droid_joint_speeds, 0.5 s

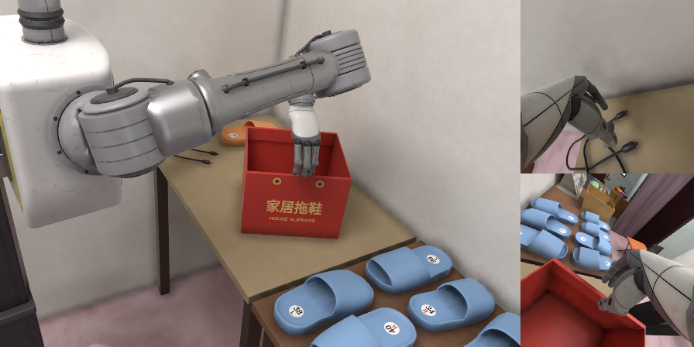R joints 99 24 -107 65 -71 102 -8, 597 -74 1008, 0 0 -100, -48 -88 0, 32, tips 15 27 134, 25 75 135, 6 75 135, -11 76 131. L joints 26 11 18 77 -34 -107 90, 548 535 825, 0 0 -100, 39 -92 0, 16, tips 16 -28 122, 18 -73 124, 6 -47 80, -10 -43 72. Torso joints 782. Base. Camera -97 -794 1619, 51 66 -55, 82 -56 9

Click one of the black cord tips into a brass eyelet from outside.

[0.00, 0.00, 0.00, 0.00, 0.00, 0.00, 0.00, 0.70, 0.000, 0.000, 0.000, 0.000, 0.000, 0.000, 0.000, 0.000, 0.000, 0.000, 0.000, 0.000, 0.01, 0.03, 0.01, -0.14, 0.03, 0.10, 0.05, 0.85, 0.001, -0.003, 0.000, 0.000, 0.002, 0.000, 0.000, 0.000, 0.000, 0.000, 0.000, 0.000, 0.000, 0.000, 0.000, 0.000]
